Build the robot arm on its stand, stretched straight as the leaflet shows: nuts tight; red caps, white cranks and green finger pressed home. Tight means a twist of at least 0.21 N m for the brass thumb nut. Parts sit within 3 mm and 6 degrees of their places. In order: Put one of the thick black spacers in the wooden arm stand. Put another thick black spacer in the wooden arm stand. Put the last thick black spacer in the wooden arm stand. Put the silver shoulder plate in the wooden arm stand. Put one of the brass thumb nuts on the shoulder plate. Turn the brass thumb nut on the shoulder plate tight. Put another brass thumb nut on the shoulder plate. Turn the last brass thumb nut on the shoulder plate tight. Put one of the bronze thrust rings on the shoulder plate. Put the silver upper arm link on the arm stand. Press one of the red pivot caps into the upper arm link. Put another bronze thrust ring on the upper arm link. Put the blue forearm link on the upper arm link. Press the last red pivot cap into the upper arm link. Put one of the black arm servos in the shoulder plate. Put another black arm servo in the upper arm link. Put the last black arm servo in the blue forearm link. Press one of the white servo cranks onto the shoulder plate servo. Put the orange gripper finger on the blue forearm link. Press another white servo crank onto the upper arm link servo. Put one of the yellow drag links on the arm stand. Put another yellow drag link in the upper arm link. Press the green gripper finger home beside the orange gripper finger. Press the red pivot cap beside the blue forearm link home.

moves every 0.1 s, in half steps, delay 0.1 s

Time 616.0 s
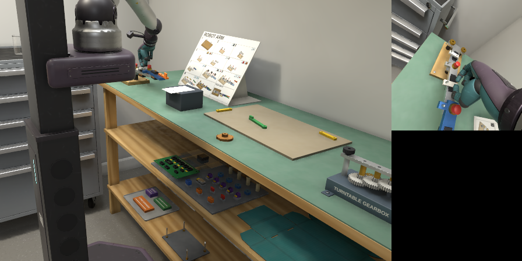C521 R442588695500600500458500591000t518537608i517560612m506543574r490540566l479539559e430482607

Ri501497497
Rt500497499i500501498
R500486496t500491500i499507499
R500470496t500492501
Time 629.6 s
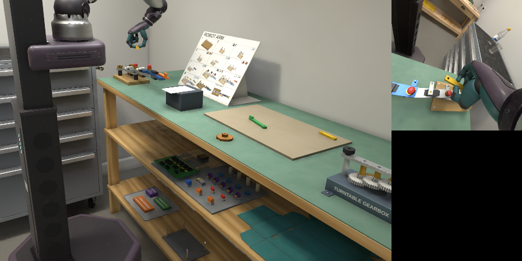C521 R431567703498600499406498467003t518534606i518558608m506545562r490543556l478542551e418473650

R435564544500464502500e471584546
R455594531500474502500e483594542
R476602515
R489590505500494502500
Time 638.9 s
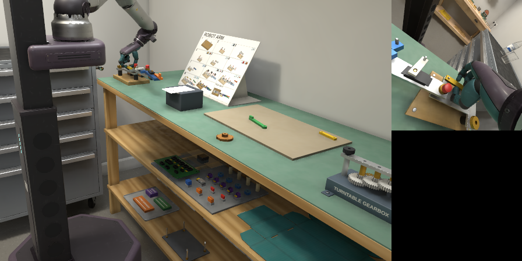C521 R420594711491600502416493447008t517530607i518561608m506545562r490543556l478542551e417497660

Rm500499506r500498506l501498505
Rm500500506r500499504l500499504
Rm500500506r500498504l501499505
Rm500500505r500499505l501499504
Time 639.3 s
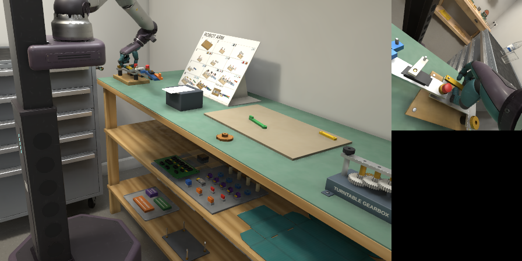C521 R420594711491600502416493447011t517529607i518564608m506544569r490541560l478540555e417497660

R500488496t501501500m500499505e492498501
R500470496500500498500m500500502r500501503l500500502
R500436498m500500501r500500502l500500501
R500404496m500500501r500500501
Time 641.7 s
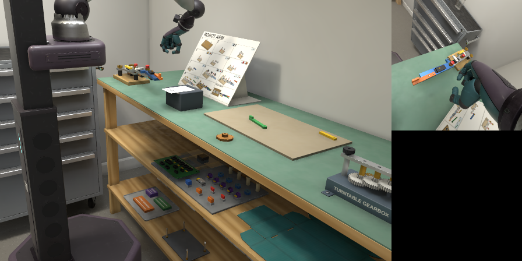C521 R479567668497600500418498558009t518530607i518565608m506543574r490540566l479539559e439462632

R587500431500550496500
R587500431500550496500
R579500438500546496500
R566498448500540498500
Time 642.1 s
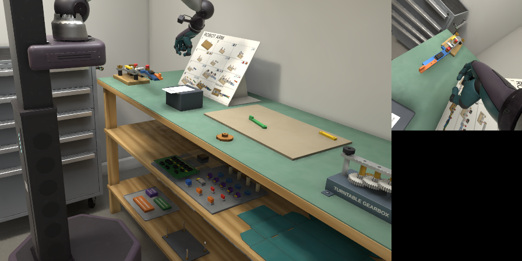C521 R493567658499600500438499578009t518530607i518565608m506543574r490540566l479539559e444462627

R546498462500528498500
hold
hold
hold
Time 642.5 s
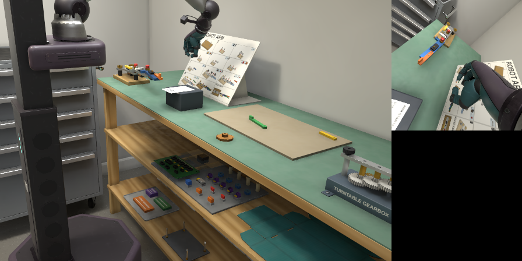C521 R500567652500600500451500587009t518530607i518565608m506543574r490540566l479539559e448462624

hold
B500498500
B500492500
B500480500
B500467500
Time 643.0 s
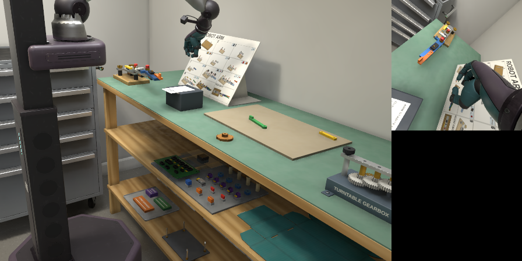C521 R501567652500600500451500587009t518530607i518565608m506543574r490540566l479539559e449462623

B499456501
B499447501
B500440500
B500437500
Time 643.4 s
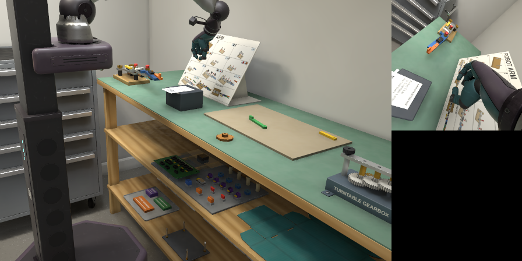C521 R511567636500600500451500587009t518530607i518565608m506543574r490540566l479539559e458462608

B499436501
B499438501
B500442500
B500449500
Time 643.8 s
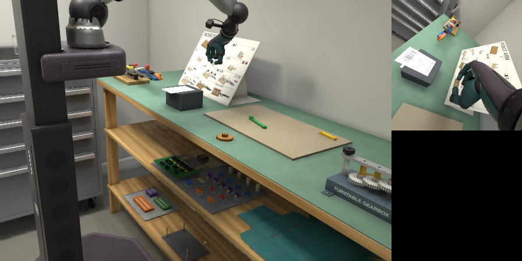C521 R526567614500600500450500587009t518530607i518565608m506543574r490540566l479539559e473462585

B500457500
B500468500
B500481500
B500493500
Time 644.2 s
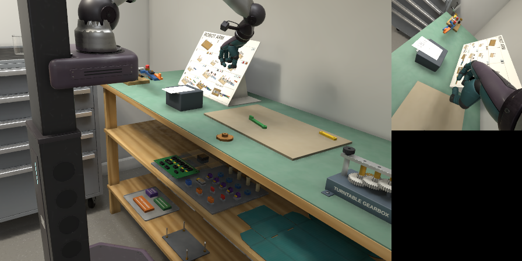C521 R537567597500600501451499587009t518530607i518565608m506543574r490540566l479539559e484462570

hold
hold
hold
hold
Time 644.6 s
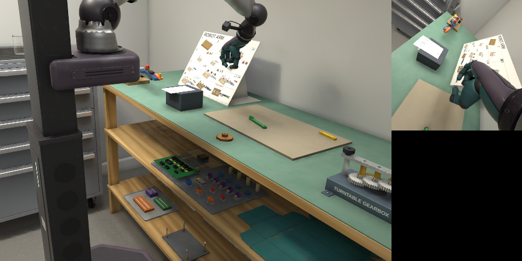C521 R538567597500600500450500587009t518530607i518565608m506543574r490540566l479539559e485462568

R518498482500510500500
R538498467500522500500
R563498450500536500500
R578500440500544500500
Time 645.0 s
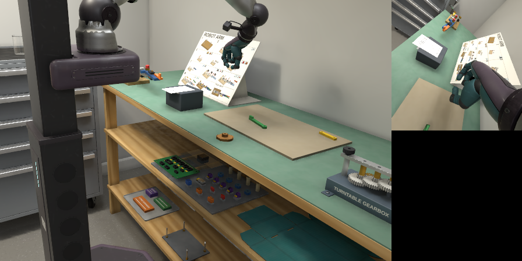C521 R540567595500600500454500589009t518530607i518565608m506543574r490540566l479539559e486462567

R585500434500548500500e535516476
R587498431500550500500e533518476
R587498431500550500500e533518476
R587498431500550498500e533518474
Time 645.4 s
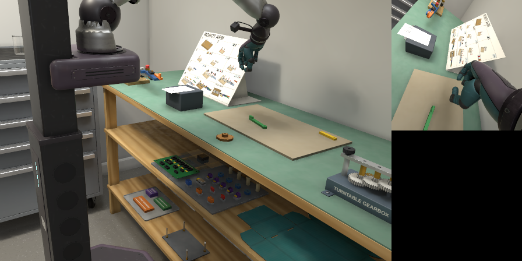C521 R553567585500600500478500598009t518530607i518565608m506543574r490540566l479539559e492464563

R589498431502550498500e533520474
R587500431502550498500
R587500431500550500500
R587498431500550500500
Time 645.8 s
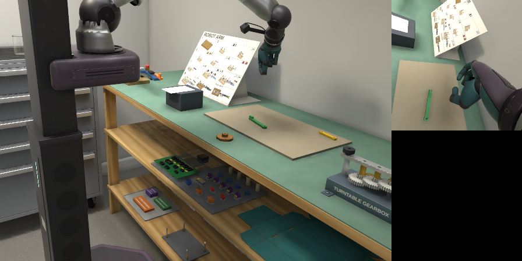C521 R568567574500600500507500600009t518530607i518565608m506543574r490540566l479539559e497467559

R587498431500550500500
R587498431500550498500e530528480
R587498431500550498500
R587500431500550498500
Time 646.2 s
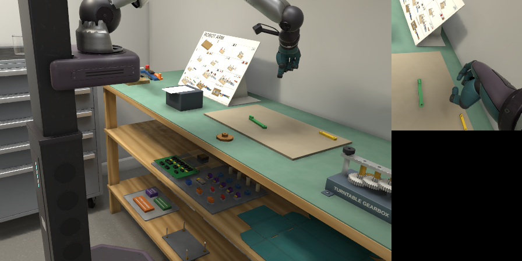C521 R582567563499600500534500594009t518530607i518565608m506543574r490540566l479539559e502471554

R587498433500550498500
R587498431500550498500
R587498433500550498500e530544482
R587500433500550498500
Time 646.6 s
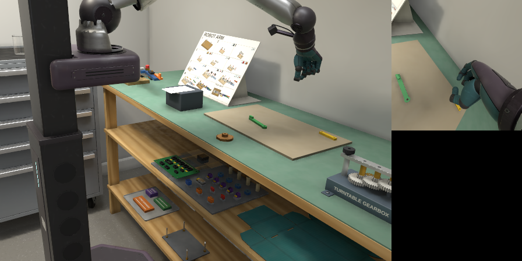C521 R597567553500600500559500581009t518530607i518565608m506543574r490540566l479539559e507477550

R585506436500550500500
R585516434500550498500
R577546438500546498500
R566578448500540498500
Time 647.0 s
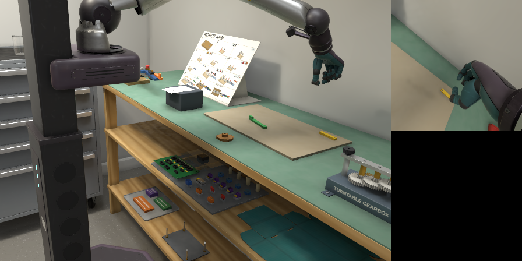C521 R611568542499600500579500561009t518530607i518565608m506543574r490540566l479539559e513485547

R544610465500526498500e534598478
R524626481500514498500
R507622493
R500602498
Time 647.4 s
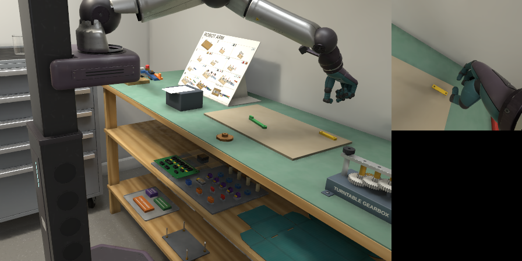C521 R620583535500600500589500546009t518530607i518565608m506543574r490540566l479539559e518499542

R498566498
hold
hold
hold
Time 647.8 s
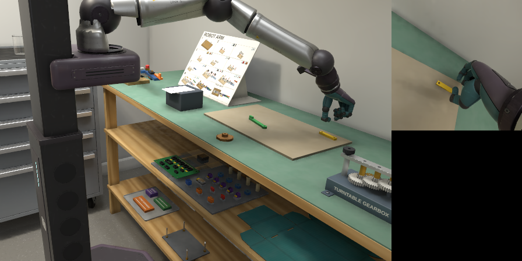C521 R620596534500600500589500546009t518530607i518565608m506543574r490540566l479539559e520508540

hold
R496498500
hold
R496510502
R496532502
R494550503
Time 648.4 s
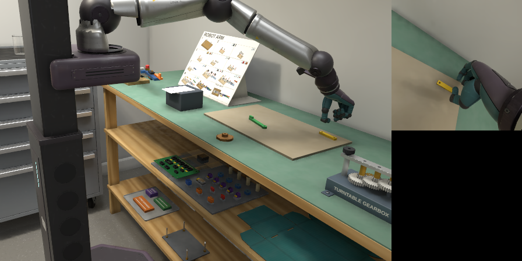C521 R620597535500600500589500546009t518530607i518565608m506543574r490540566l479539559e520508540

R494556503
R496552502
R496548500500502500500
R498538500
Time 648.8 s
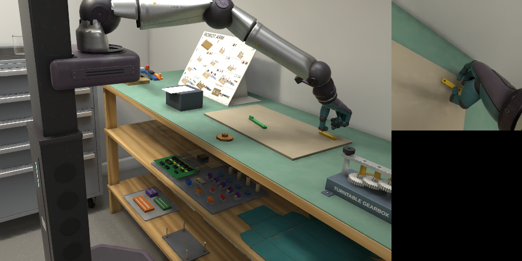C521 R620606535500600500589500546009t518530607i518565608m506543574r490540566l479539559e521513539

hold
hold
hold
hold
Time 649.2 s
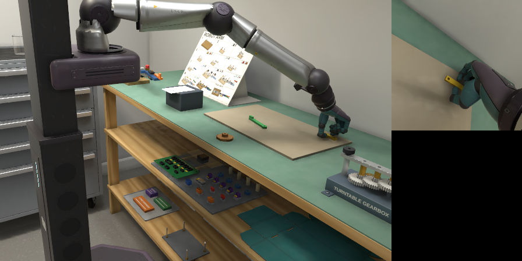C521 R620610535500600500589500545009t518530607i518565608m506543574r490540566l479539559e521517538

hold
hold
hold
R494500503
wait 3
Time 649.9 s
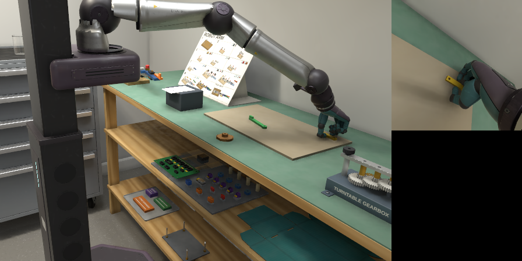C521 R620611536500600500589500545009t518530607i518565608m506543574r490540566l479539559e521517538

hold
Rt500504500i501495501
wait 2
Rt500502500i500495500
Rt500502500i500495500
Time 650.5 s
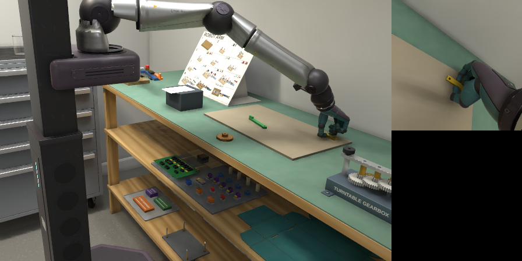C521 R620611536500600500589500545004t518533607i519560608m506543574r490540566l479539559e521517538

Rt500498499i500499499
Rt500501498i500498498m500500498r500500499l500500499
Rt501504497i501496497m500500497r500500497l501500497
Rm500500497
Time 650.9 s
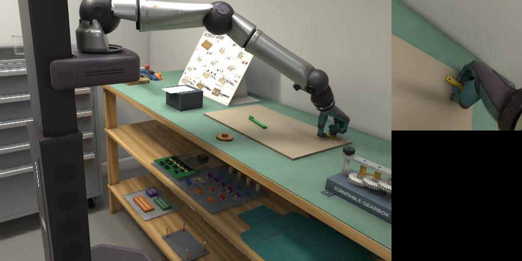C521 R620611536500600500589500545004t518532606i518558607m506543574r490540566l479539559e521517538

Rt500505498i501495498m500500497r500500497
Rm500500497r500500497l500500498
Rm500500497l500500498
Rm500500497r500500497l500500498
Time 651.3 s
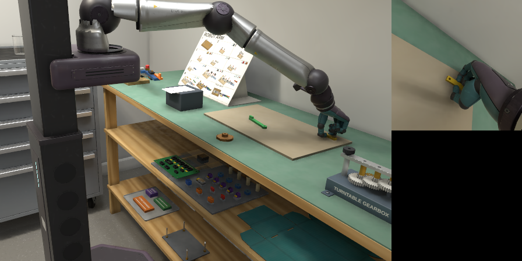C521 R620611536500600500589500545002t518534606i519558607m507544570r490540562l479539556e521517538

Rm500500497r500501497l501501498
R498498500
R498486500m500500497r500501498l500501498e499496506
R498468500e497484512
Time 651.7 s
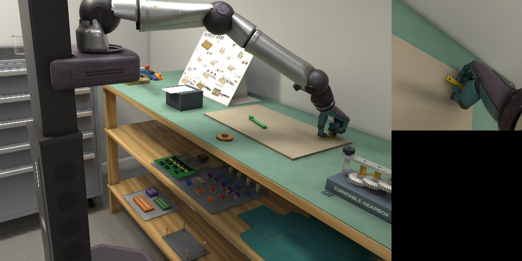C521 R620611536500600500589500545002t518534606i519558607m507544566r490540559l479540553e521517538

R498434500e494460521
R498404500m500501498r500501499l500501499
R498378500
R496364500
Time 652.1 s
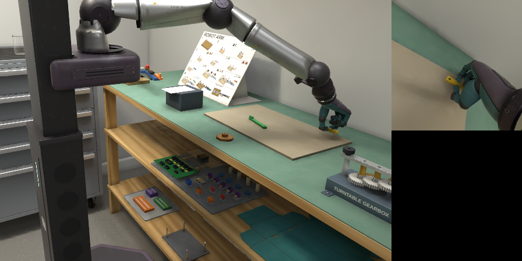C521 R620603536500600500589500545002t518534606i519558607m507544564r490541557l479541552e520511541

R488358503500494500500r499501499
R479360513500488500500
R459378527500478500500e471414526
R440402541500466502500
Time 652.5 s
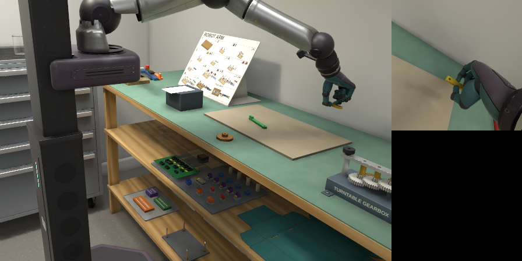C521 R619581536501600500588499547002t518534606i519558607m507545563r490542556l478542551e517496544

R424434553500458502500
R418460560500452502500
R415482562500450500500
R415492560500450500500
